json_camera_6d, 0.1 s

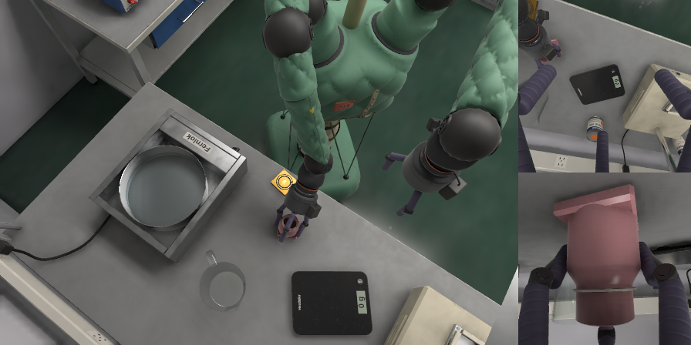R 78 174 1061, -32 84 43, 93 20 31, 68. L 304 32 754, 0 36 93, 98 -16 7, 102. Camera 1902, 1 -36 -93
{"right": {"position": [0.078, 0.174, 1.061], "rotation": [-0.171, -0.503, 0.847, 0.931, 0.199, 0.306], "gripper": 0.068}, "left": {"position": [0.304, 0.032, 0.754], "rotation": [-0.176, -0.920, 0.350, 0.984, -0.163, 0.067], "gripper": 0.102}}

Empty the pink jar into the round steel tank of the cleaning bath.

{"right": {"position": [0.078, 0.174, 1.061], "rotation": [-0.171, -0.503, 0.847, 0.931, 0.199, 0.306], "gripper": 0.055}, "left": {"position": [0.304, 0.032, 0.754], "rotation": [-0.176, -0.919, 0.351, 0.984, -0.163, 0.068], "gripper": 0.102}}
